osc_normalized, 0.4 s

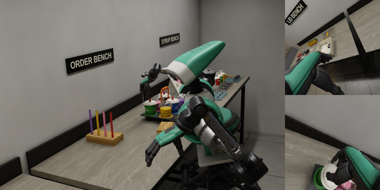R 403 -591 190, 1 0 -100, 76 -65 1, 18, tips 15 24 124, 15 70 126, 6 44 74, -10 40 66, -21 39 59. L 196 521 260, 0 0 -100, -100 0 0, 96, tips 15 12 123, 21 -106 124, 4 -106 125, -13 -107 122, -28 -104 102. Base. Camera 133 1493 751, 13 -96 -26, -99 -12 -5

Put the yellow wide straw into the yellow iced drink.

[0.290, 0.411, 0.022, -0.004, -0.004, 0.227, 0.63, 0.000, 0.000, 0.000, 0.000, 0.000, 0.000, 0.000, 0.000, 0.000, 0.000, 0.000, 0.000, 0.000, 0.000, 0.000, 0.000, 0.000, 0.000, 0.000, 0.000, 0.000, -1.00, 0.000, 0.000, 0.000, 0.000, 0.000, 0.000, 0.000, 0.000, 0.000, 0.000, 0.000, 0.000, 0.000, 0.000, 0.000, 0.000, 0.000, 0.000]
